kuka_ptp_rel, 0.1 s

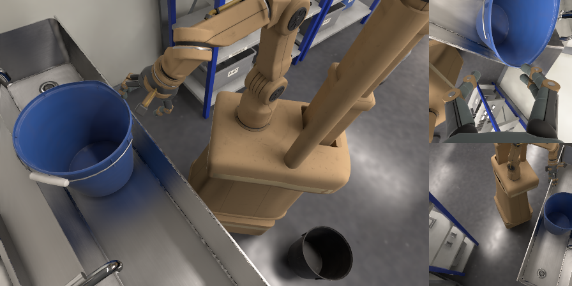R joints -44 2 94 -50 81 40, 352 151 1048, 49 -11 -86, 84 -19 50, 64, tips 0 -40 122, 10 38 123, -10 39 123. Torso joints 370. Camera 200 517 1528, -4 -51 -86, -99 -10 10

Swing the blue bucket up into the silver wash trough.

PTP_REL {A1 0.01, A2 -0.05, A3 -0.09, A4 -0.03, A5 0.15, A6 -0.13}
